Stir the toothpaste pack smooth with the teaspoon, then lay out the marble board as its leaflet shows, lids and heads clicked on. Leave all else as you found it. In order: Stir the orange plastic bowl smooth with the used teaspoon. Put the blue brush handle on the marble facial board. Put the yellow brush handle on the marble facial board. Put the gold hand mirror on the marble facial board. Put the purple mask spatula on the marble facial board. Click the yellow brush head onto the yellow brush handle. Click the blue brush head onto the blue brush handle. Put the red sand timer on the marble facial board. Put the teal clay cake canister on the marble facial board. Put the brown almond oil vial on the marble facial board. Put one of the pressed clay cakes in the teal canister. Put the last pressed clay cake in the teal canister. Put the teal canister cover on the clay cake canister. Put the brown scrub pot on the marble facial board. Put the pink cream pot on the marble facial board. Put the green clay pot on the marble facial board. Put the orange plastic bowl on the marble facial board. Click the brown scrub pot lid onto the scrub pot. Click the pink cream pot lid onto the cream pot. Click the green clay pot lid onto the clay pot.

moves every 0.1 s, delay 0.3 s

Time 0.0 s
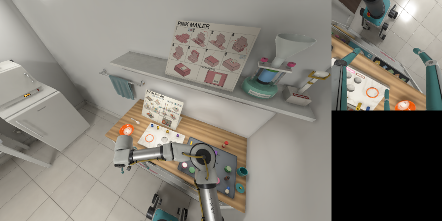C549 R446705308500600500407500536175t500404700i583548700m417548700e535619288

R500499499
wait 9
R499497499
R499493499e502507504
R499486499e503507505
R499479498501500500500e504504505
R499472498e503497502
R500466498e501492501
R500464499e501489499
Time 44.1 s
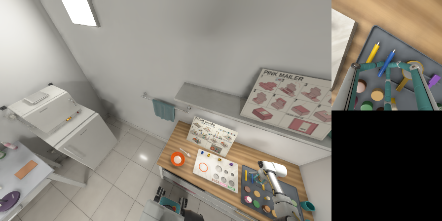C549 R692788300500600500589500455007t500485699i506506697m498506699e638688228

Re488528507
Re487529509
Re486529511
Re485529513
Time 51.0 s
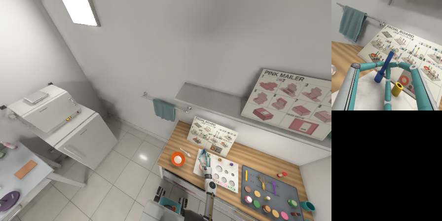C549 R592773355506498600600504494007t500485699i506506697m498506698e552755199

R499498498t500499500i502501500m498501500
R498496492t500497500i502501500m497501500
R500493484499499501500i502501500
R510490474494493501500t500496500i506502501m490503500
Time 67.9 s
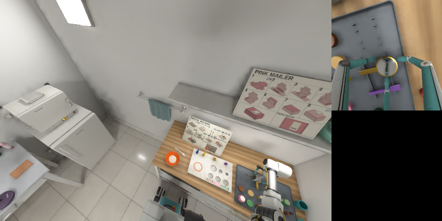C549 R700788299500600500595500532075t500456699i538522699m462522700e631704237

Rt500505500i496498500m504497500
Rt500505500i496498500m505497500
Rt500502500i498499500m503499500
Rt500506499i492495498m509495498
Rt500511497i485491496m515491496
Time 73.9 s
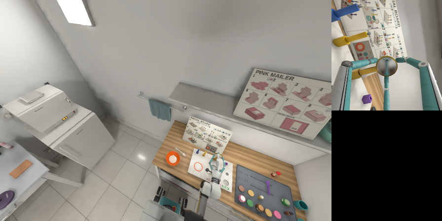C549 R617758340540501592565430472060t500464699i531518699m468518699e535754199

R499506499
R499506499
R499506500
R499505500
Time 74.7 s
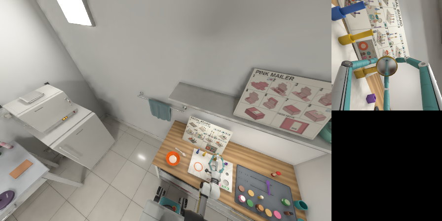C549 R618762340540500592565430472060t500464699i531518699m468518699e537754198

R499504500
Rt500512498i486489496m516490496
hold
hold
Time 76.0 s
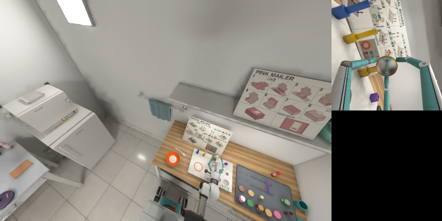C549 R617765339540501592565429472065t500461699i534519699m466520700e537754198

R514500466489495512500t500512500i490494500m511494500
R531499464482493518500t500512500i490494500m511494500
R544500467477491521500t500512500i490494500m510494500
R553500471474492523500t500503500i495497499m505497499
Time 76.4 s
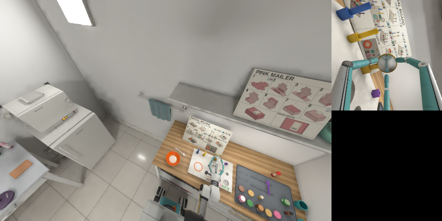C549 R618766335539504592567431474055t500466699i529517700m470517700e537753195

R557500474472494523500t500501500i499500500m501499500
R558500476470497522500t500501500i499500500m501499500e604470495
R559500476468500521500t500507498i493496498m507496498
R558501476468504520500t500501500i499499500m502499500
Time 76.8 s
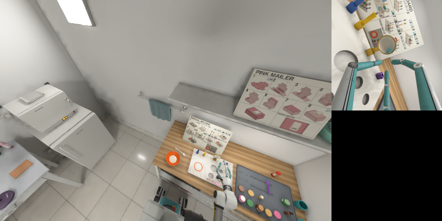C549 R630768325527533590583444496033t500477699i520511699m481511699e558749183

R558501477468508520500t500501500i498499500m503499500
R557501477468513519500t500505499i494496498m506496498
R556501478469516519500t500501500i499499500m501499500
R555502478470519519500t500498501i502501501m497502501
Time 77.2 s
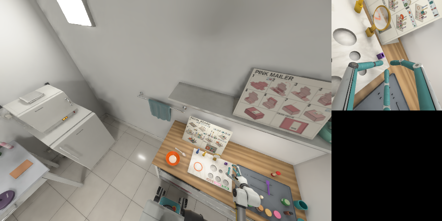C549 R648772316515565574594466510026t500480699i517510698m484509699e588740183

R554502478471522519500
R553503479472524520500m497502501
R553503479473526520500
R551503480476527520500
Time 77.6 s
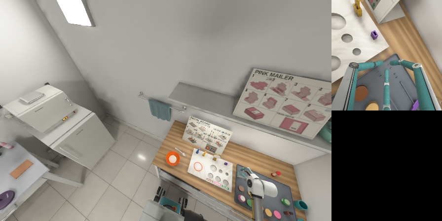C549 R665775308509588547599489501025t500480699i516509699m484509699e610729195

R547502481479526519500
R536501484484521516500
R525500488488516512500
hold
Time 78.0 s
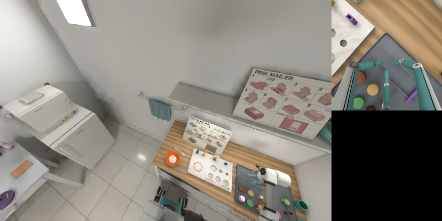C549 R681778300497598519596508474027t500479699i517510699m483510700e623719213

R505498496
hold
hold
hold
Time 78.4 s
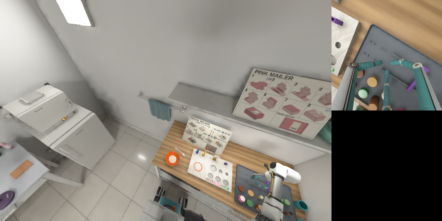C549 R688778295486599508589516457027t500479699i517510699m483510700e628711229

R498499499
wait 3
R498498498
hold
hold
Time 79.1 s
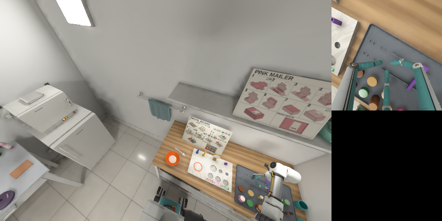C549 R689778295486599507589516456027t500479699i517510699m483510700e628711229

hold
hold
B500496500
B499486500
B497472500
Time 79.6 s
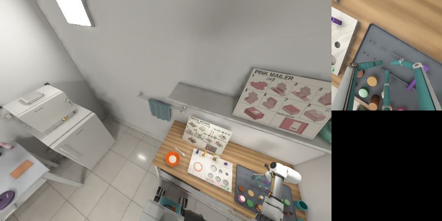C549 R688778295486599507589516456027t500479699i517510699m483510700e628711229

B496460500
B496452500
R503502498 B496450501
B496455501
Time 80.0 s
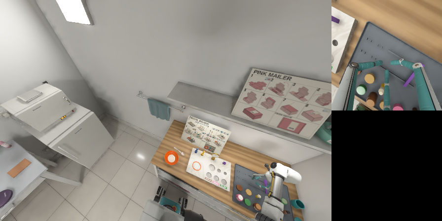C549 R692777293487599507589515456027t500479699i517510699m483510700e631711228

B496465500
B498479500
hold
hold
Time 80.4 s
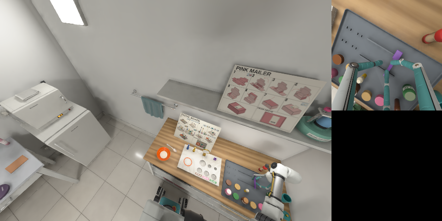C549 R688779295485599508588517456027t500479699i517510699m483510700e625711231

hold
hold
hold
hold
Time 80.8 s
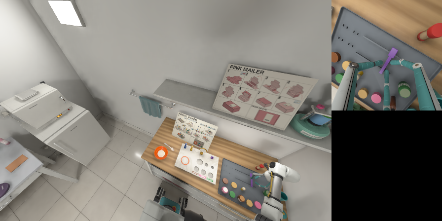C549 R685778296486599507589516456027t500479699i517510699m483510700e625712229

hold
hold
hold
hold
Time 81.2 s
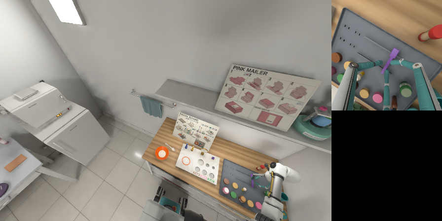C549 R689778295486599507589516456027t500479699i517510699m483510700e628711229

R498505498
R498512497
R498521496
R499524497
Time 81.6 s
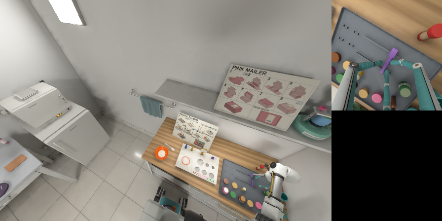C549 R688778295486599507589516456027t500479699i517510699m483510700e628711229

R498521498
R498514499
R498507500
hold
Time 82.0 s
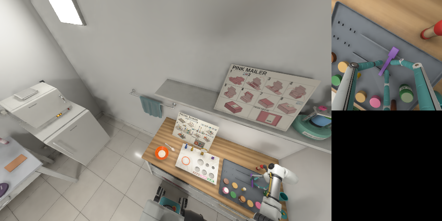C549 R689785294486599507589516456027t500479699i517510699m483510700e627712230

hold
Rt500503500i498499500m502498500
R498498499t500505500i496498500m504497500
Rt500505500m505498500
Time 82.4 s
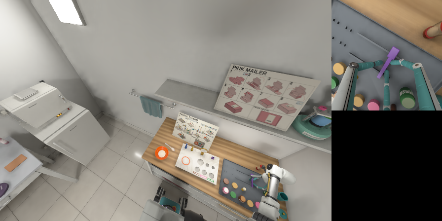C549 R689788294486599507589516456027t500479699i517510699m483510700e626713230

Rt500505500i496498500m505498500
Rt500505500i496498500m505498500
Rt500500499m504497500
Rt500499500i496497500m505496500
Ri496497500m501498500
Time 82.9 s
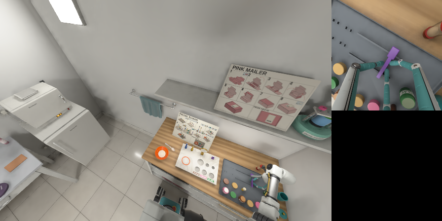C549 R689788294486599507589516456018t500485700i514508699m487508700e626713230

Ri496497500m500499499
Ri495497499
Ri495496499
Ri495496499
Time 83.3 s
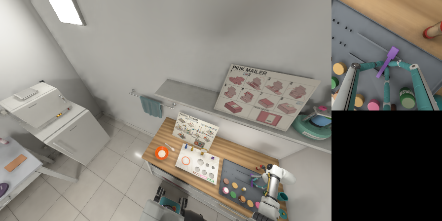C549 R689788294486599507589516456013t500483700i510506700m491506700e626713230

hold
Rt500505498i496497498m503498499
Rt500512496i489492495m511494496
Rt500518494i482488491m518490492
